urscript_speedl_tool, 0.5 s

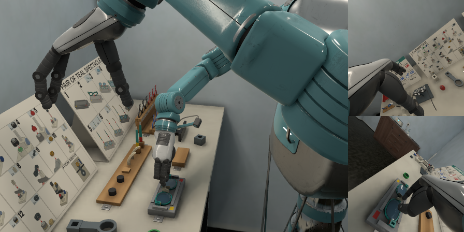R -23 553 797, -2 100 -8, -25 -8 -97, 5, tips 15 32 124, 16 60 124, 6 44 72. L -129 183 476, 0 100 0, 100 0 -4, 96, tips 15 12 123, 21 -106 124, 4 -106 125. Base. Camera 1361, 0 41 91, 100 -1 0

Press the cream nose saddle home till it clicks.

speedl(in_tool([-0.001, 0.000, -0.002, 0.00, 0.00, 0.00]), a=5) # right
rq_move(227) # right
set_thumb([0.000, -0.004, 0.000]) # right
set_index([-0.002, 0.015, 0.003]) # right
set_middle([0.000, -0.002, 0.001]) # right
speedl(in_tool([0.000, 0.000, 0.000, 0.00, 0.00, 0.00]), a=5) # left
rq_move(0) # left
set_thumb([0.000, 0.000, 0.000]) # left
set_index([0.000, 0.000, 0.000]) # left
set_middle([0.000, 0.000, 0.000]) # left
set_base([0.000, 0.000, 0.000])
